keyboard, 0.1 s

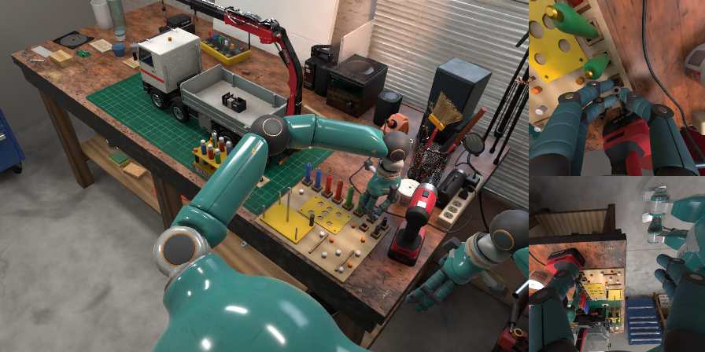R 341 746 478, -25 94 22, -67 0 -74, 110, tips 0 -64 146, 12 63 147, -12 63 147. L 306 866 771, -1 100 0, 93 1 37, 3, tips 0 10 146, 12 -12 147, -12 -7 146. Base. Camera 1735, 0 69 73, 100 0 0

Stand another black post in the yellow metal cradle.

L> r7 x2
